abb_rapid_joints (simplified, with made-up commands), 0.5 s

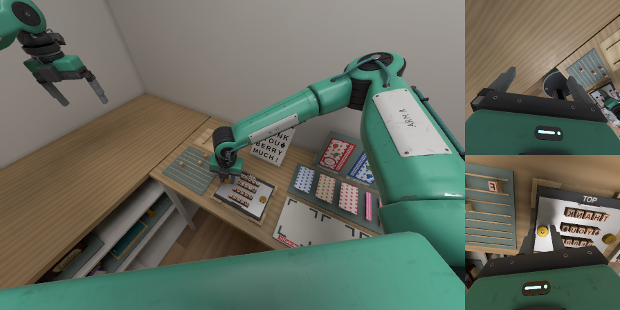R joints 101 19 -116 115 -90 66 112, 453 -26 40, 0 -1 -100, -32 -95 0, 32. L joints 115 53 -103 80 104 -100 27, 644 413 299, 0 0 -100, 0 -100 0, 110. Torso joints 643. Camera 133 -8 564, 64 -8 -76, -12 -99 0
T_ROB_R: MoveAbsJ [101.2,19.1,-115.9,115.1,-90.0,65.9,112.1], v10, fine, tool0;
T_ROB_R: g_MoveTo 31.8;
T_ROB_L: MoveAbsJ [115.2,52.8,-103.1,79.9,103.6,-99.6,26.5], v10, fine, tool0;
T_ROB_L: g_MoveTo 110.0;
Set_torso [643.0];

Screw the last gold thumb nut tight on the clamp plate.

T_ROB_R: MoveAbsJ [101.5,19.2,-116.0,115.3,-89.8,65.6,48.5], v10, fine, tool0;
T_ROB_L: MoveAbsJ [115.4,52.7,-103.1,79.7,103.7,-99.8,26.5], v10, fine, tool0;
Set_torso [640.6];
